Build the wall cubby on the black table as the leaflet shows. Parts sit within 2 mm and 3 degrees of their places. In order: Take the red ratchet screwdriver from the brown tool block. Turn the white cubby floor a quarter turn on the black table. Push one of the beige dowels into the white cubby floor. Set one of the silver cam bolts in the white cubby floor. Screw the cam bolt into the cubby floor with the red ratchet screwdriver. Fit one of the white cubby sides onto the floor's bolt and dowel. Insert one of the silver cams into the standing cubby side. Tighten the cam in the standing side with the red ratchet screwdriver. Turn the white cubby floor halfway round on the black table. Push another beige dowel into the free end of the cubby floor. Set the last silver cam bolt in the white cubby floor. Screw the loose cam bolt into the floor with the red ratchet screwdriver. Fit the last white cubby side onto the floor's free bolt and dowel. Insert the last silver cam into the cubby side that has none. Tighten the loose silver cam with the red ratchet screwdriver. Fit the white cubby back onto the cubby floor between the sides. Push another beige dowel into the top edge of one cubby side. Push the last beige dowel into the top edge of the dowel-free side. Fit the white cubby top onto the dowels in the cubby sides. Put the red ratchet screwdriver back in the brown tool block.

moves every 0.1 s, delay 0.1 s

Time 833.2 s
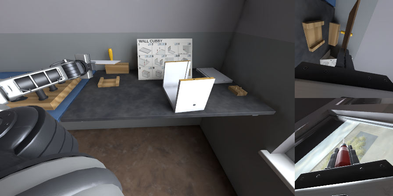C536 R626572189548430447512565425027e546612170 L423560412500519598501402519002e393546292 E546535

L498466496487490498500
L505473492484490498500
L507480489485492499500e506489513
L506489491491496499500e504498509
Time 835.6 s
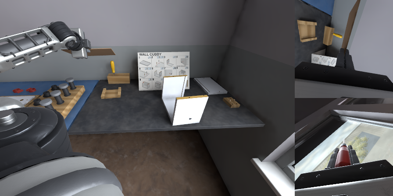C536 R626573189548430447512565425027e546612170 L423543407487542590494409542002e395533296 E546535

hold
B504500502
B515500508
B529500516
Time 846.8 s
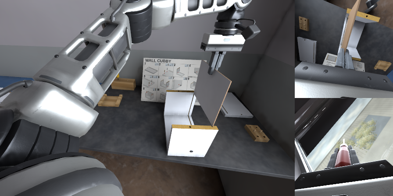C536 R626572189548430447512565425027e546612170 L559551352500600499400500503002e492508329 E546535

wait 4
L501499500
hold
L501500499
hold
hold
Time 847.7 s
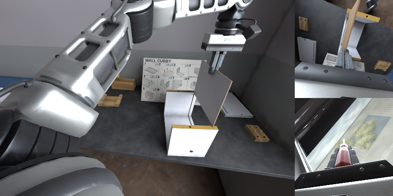C536 R626572189548430447512565425027e546612170 L559551352500600499400500503002e492508329 E546535

L499500500500501499500
L498500500
L498500500
L499500499501500500500
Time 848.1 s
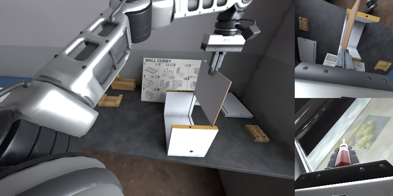C536 R626572189548430447512565425027e546612170 L559551352500600499400501503002e491508329 E546535

hold
hold
L501500500
L502500500
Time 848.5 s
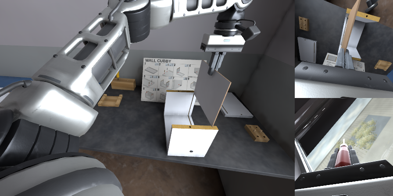C536 R626572189548430447512565425027e546612170 L559551352501600500400501503002e491507330 E546535

L503500499
hold
hold
L500500500
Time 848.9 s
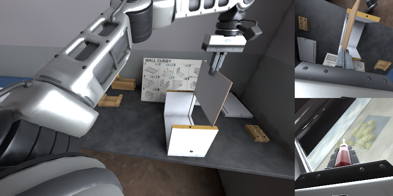C536 R626572189548430447512565425027e546612170 L560551352500600500400500503002e492508329 E546535

L499500500
L497500499
L496500499501500500500
L497500500501500500500
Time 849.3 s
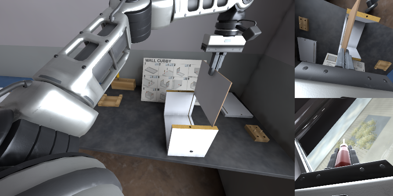C536 R626572189548430447512565425027e546612170 L559551352501600500400501503002e491507329 E546535

hold
L501501500
hold
L502501499
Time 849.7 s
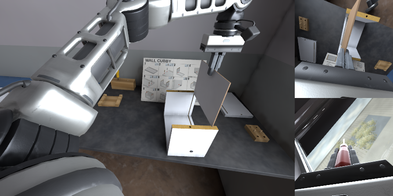C536 R626572189548430447512565425027e546612170 L559551352501600500400501503002e490507330 E546535

L502501500501500500500
L501501500
L501501500502500500500
hold
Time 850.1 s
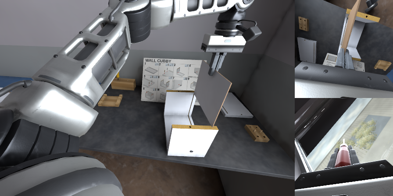C536 R626572189548430447512565425027e546612170 L559551351500600500400500503002e491507329 E546535

hold
L500502500
hold
hold
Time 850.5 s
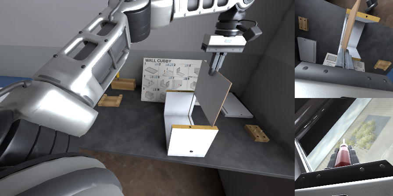C536 R626572189548430447512565425027e546612170 L559551351500600501400500503002e491507329 E546535

hold
L501497501499500500500
L501493501498500500500
L500488498
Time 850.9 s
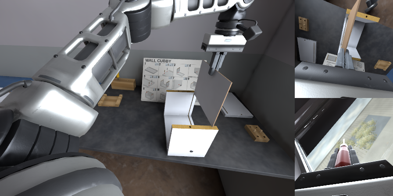C536 R626572189548430447512565425027e546612170 L559551351500600500400500503002e491507329 E546535

L499487496501500500500
L500491497
hold
hold
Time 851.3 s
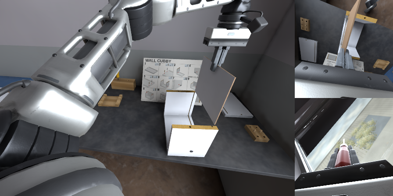C536 R626572189548430447512565425027e546612170 L559547350500600500400500503002e492506328 E546535

hold
L499500500504500499500
L500501500507500499500e493492499
L500502500506500500500
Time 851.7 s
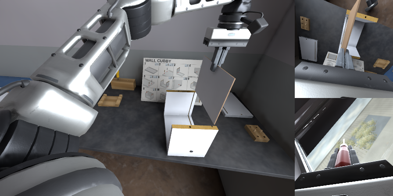C536 R626572189548430447512565425027e546612170 L559547350501600504400501503002e491506328 E546535

L500504499
L500504500
hold
hold
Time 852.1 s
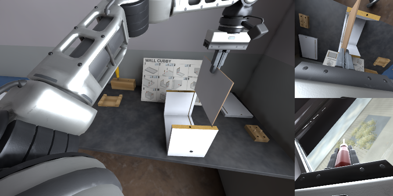C536 R626572189548430447512565425027e546612170 L559548350500600507400500503002e490504328 E546535

hold
L500502500
L500503500
L500504500
L500504500
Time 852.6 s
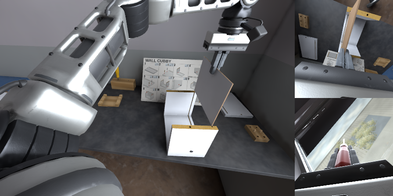C536 R626572189548430447512565425027e546612170 L559549350500600507400500503002e490505328 E546535

L500503500
hold
hold
L500500498
L499500497
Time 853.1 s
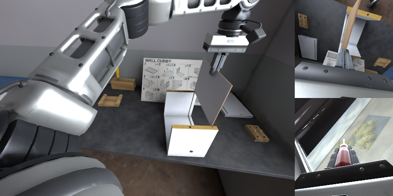C536 R626572189548430447512565425027e546612170 L559550350500600507400500503002e490505329 E546535

L499500497
L500500497
hold
hold
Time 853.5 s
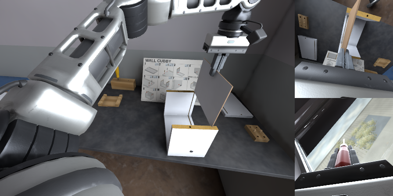C536 R626572189548430447512565425027e546612170 L559551349500600507400500503002e489505329 E546535

hold
L500500501499500500500
L500502502498500500500
L500503502498500500500
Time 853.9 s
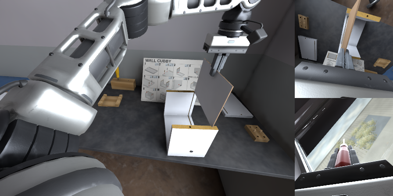C536 R626572189548430447512565425027e546612170 L559551349500600506400500503002e490505329 E546535

L500503502498500500500
L500503502
hold
hold
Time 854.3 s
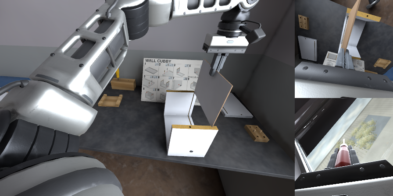C536 R626572189548430447512565425027e546612170 L559551350500600505400500503002e490506329 E546535

L500503500499500500500
L500502498500500500500
L499501497501500500500
L499499497
hold
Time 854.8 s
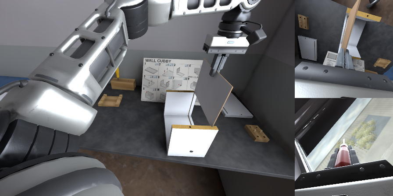C536 R626572189548430447512565425027e546612170 L559551349500600507400500503002e489505329 E546535

hold
hold
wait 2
L500499498
hold
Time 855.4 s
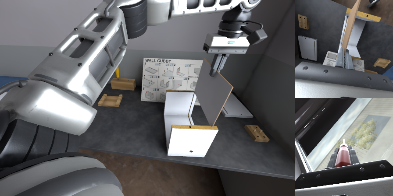C536 R626572189548430447512565425027e546612170 L559551349500600507400500503002e489505329 E546535

hold
L500500499
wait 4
L501500499
L502500499
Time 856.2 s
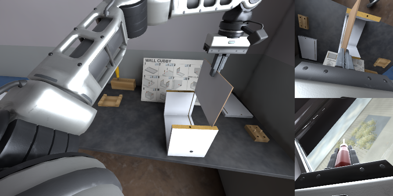C536 R626572189548430447512565425027e546612170 L559551349500600507400500503002e489505329 E546535

hold
L500500500
hold
L499500500498499499500
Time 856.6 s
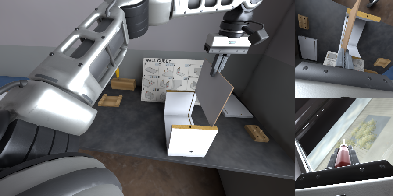C536 R626572189548430447512565425027e546612170 L560551349500600507400500504002e490505329 E546535

L498500500
L498500499
L498500499
hold
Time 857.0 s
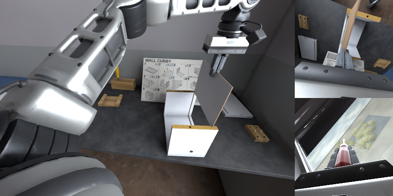C536 R626572189548430447512565425027e546612170 L559551349501600507400501503002e489505329 E546535

L501500500
L502500500
L503500499
L503500499499500500500
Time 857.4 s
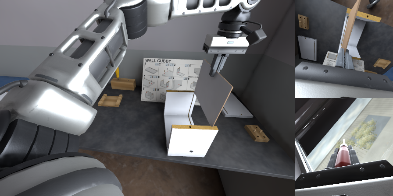C536 R626572189548430447512565425027e546612170 L559551349500600506400500503002e489505329 E546535

hold
hold
L500500500
L498500500
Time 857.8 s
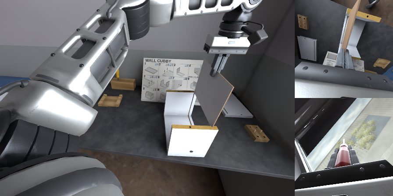C536 R626572189548430447512565425027e546612170 L560551349499600506400499503002e491506329 E546535

L497500500498500499500
L496500500
hold
hold
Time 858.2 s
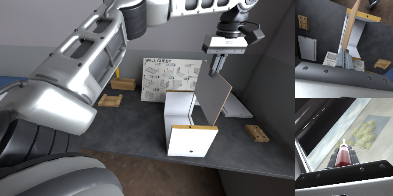C536 R626572189548430447512565425027e546612170 L559551349501600505400501503002e489506329 E546535

L501500499
hold
L502500500
hold
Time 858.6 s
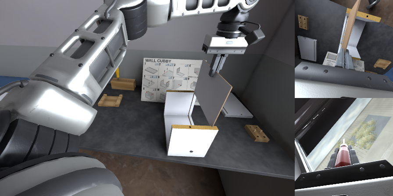C536 R626572189548430447512565425027e546612170 L559552350500600505400500503002e489506329 E546535

L501500500
L500500500499500500500
hold
hold
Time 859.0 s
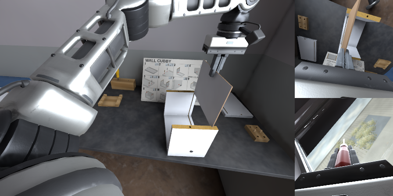C536 R626572189548430447512565425027e546612170 L559552350500600505400500503002e490506329 E546535

hold
L500506500
L500514501
L500522501e497506504
L500527501e497507504
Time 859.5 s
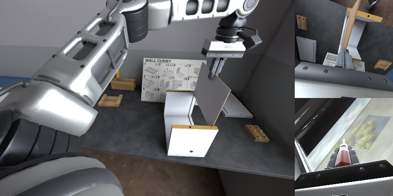C536 R626572189548430447512565425027e546612170 L559556350500600504400500503002e490507330 E546535

L500531500
L500533500
L500533500
L500533500
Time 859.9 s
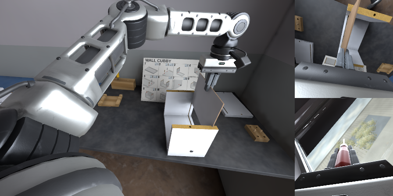C536 R626572189548430447512565425027e546612170 L559569350500600504400500503002e489511332 E546535

L500534500
L500533500e501512504
L500529500e501508502
L500524500
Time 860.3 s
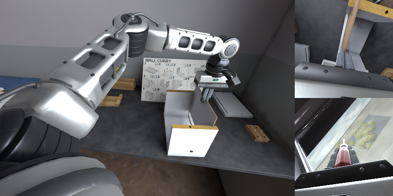C536 R626572189548430447512565425027e546612170 L559583350500600504400500503002e489518335 E546535

L500517500
L500510500
L500507500
L500507500
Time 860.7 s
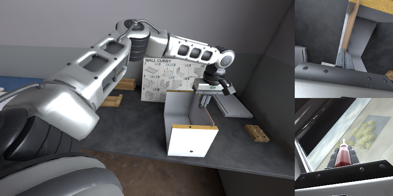C536 R626572189548430447512565425027e546612170 L559590350500600504400500503002e490520335 E546535

L500508500
L500507500
hold
hold
